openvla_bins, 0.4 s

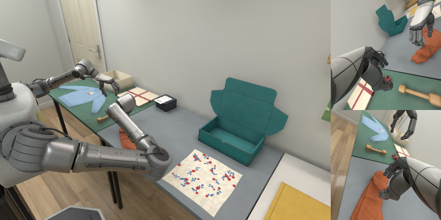R -238 81 1105, -3 84 54, -28 -52 80, 52, tips 13 17 134, 25 85 135, 7 84 135, -11 85 131. L -358 -104 1250, 16 85 50, -99 14 8, 56, tips 13 -14 134, 24 -86 135, 7 -87 135, -11 -87 132. Base. Camera 724, 1 -86 -51

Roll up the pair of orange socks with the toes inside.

120 120 155 77 134 113 126 128 128 128 128 128 128 128 128 128 128 128 128 128 128 129 128 128 128 138 128 128 128 128 128 128 128 128 128 128 128 128 128 128 128
